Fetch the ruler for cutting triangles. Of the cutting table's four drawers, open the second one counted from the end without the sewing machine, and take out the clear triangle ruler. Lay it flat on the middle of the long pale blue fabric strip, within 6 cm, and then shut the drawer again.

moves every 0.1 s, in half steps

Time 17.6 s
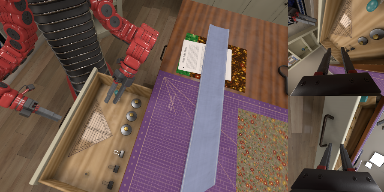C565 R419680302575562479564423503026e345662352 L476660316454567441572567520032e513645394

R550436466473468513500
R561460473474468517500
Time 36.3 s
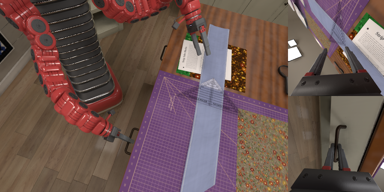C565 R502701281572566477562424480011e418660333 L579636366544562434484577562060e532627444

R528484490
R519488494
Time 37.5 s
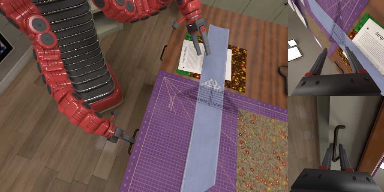C565 R505700281573564476561424480019e420659333 L579636366544562434484577562060e532627444

R435442520500500500540e424486494 Le501500496
R420430527502500499540
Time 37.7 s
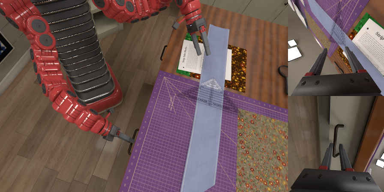C565 R499695282573564475561423480028e413659332 L579636366544562434484577562060e532627444

R415424531502498499533
R417426528
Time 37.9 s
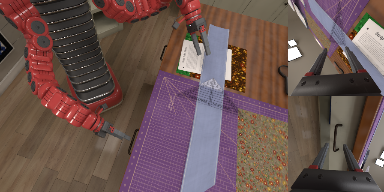C565 R492688284573564475561423480056e404656332 L579636366544561434484577561060e532627444

R430442525
R449458517
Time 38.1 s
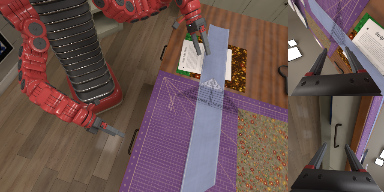C565 R485682287573564476561423480061e397654331 L579636366544561434484577561060e532627444

R472476511
R485488505
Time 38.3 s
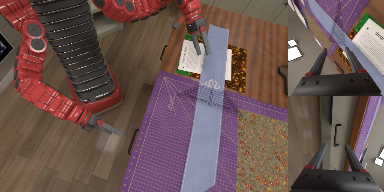C565 R482680288573564476561423480061e393653331 L579636366544562434484577561060e532627444

hold
hold
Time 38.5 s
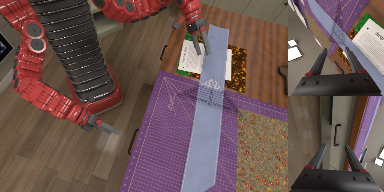C565 R482680288573564476561423480061e393652330 L579636366544562434484577562060e532627444

hold
hold
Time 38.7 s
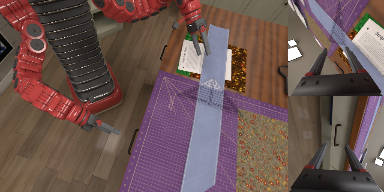C565 R482680288573564477561423480061e393652330 L579636366544562434484577561060e532627444

hold
hold
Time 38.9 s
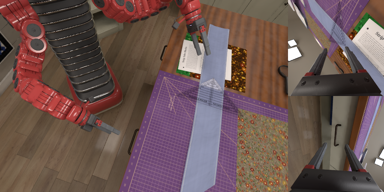C565 R482680288573564477561424480061e393652330 L579636366544562434484577561060e532627444

hold
hold
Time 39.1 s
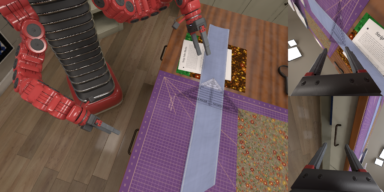C565 R482680288573564477561424480061e393652330 L579636366544562434484577562060e532627444

hold
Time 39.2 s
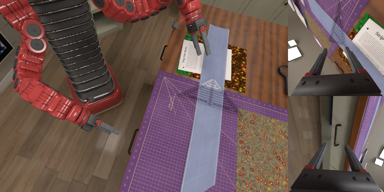C565 R482680288573564477561424480061e393652330 L579636366544562434484577562060e532627444

hold
hold
hold
hold
hold
hold
hold
hold
hold
hold
hold
hold
hold
R498498501
done
